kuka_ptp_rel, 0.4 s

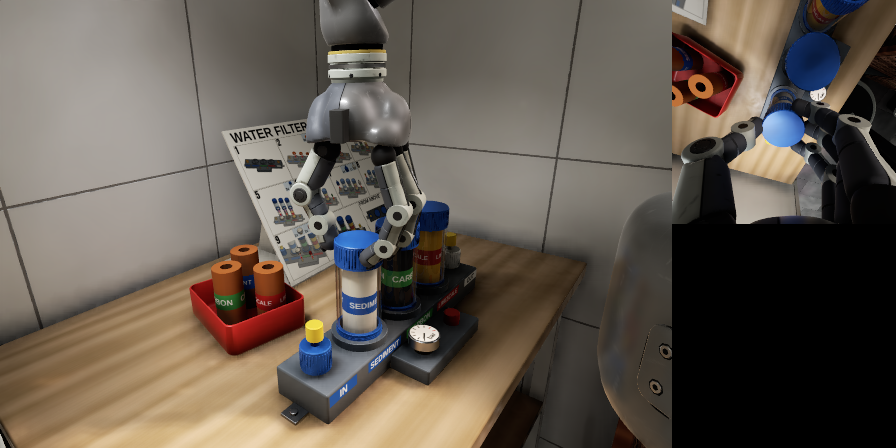R joints -66 37 -55 123 31 51 97, 475 145 895, 0 -1 -100, -63 -78 1, 50, tips 0 -38 175, 30 18 177, 0 35 178, -30 21 178. Torso joints 754. Camera 41 310 1081, 90 -28 -34, -31 -95 -3

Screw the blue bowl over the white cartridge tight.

PTP_REL {A1 -2.16, A2 2.06, A3 -3.02, A4 0.09, A5 2.72, A6 1.98, A7 10.73}
GRIP(54.0)
SET_thumb({thumb_x 0.0, thumb_y -33.5, thumb_z 10.2})
SET_index({index_x 0.0, index_y 17.4, index_z 5.6})
SET_middle({middle_x 0.0, middle_y 21.3, middle_z 5.2})
SET_ring({ring_x 0.0, ring_y 21.1, ring_z 7.2})
